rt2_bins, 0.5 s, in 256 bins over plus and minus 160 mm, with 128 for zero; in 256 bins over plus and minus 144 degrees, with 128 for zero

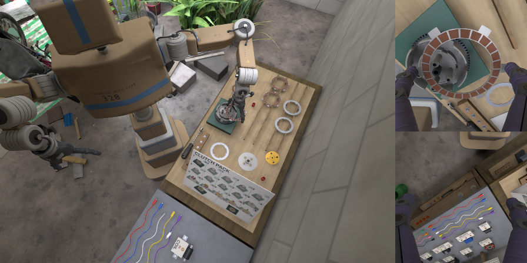R 339 -227 1274, 0 0 -100, 0 100 0, 126, tips 0 -74 146, 0 74 147. L 247 509 978, 1 1 -100, 99 10 1, 123, tips 0 70 146, 0 -69 147. Base. Camera 678 147 1961, -37 11 -92, 36 93 -4

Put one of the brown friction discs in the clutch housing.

0 128 128 128 128 128 128 0 128 128 128 128 128 128 96 108 125 128 128 130 36 128 128 128 128 128 128 128 128 128
